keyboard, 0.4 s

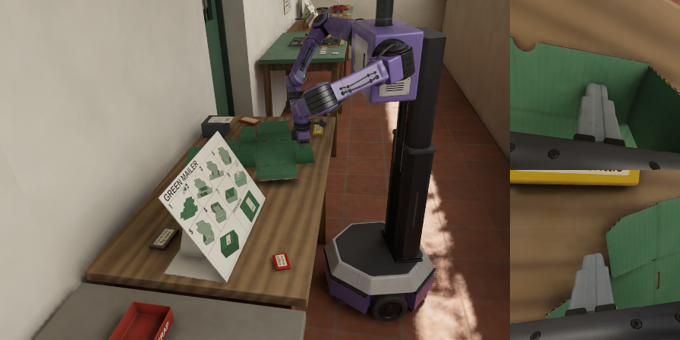R 142 744 1793, 0 97 -26, 0 -26 -97, 0. L 141 766 1498, 0 100 -1, 0 -1 -100, 0. Base. Camera 781, -4 48 88, 100 8 0

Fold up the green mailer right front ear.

R> f6 s21 i7
